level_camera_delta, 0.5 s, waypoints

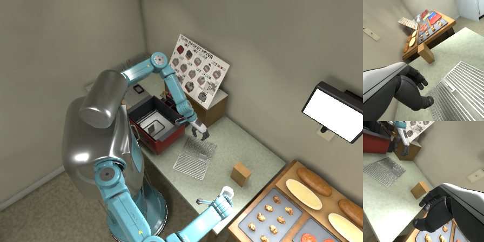R 177 1076 391, -1 100 0, 54 1 84, 33, tips 15 22 124, 21 70 125, 4 70 125. L 96 1177 812, 0 100 0, -90 1 45, 30, tips 15 -25 124, 21 -69 125, 4 -69 125. Base. Camera 2139, -1 78 62, 100 1 0

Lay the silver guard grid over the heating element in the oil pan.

R566635510500512499495t500502500i500499500m500499500 L449375621500515501501t500500500i500500500m500500500 B500500500
